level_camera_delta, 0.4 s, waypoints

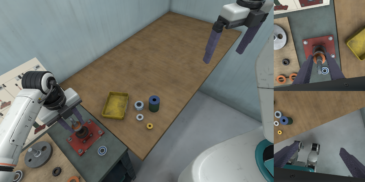R 290 342 428, 0 100 0, 95 0 31, 128. L -276 536 264, 0 100 0, 67 0 74, 39. Base. Camera 658, -4 78 63, 100 6 0

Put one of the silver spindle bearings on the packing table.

R500500500 L500489500500500500490 B500500500
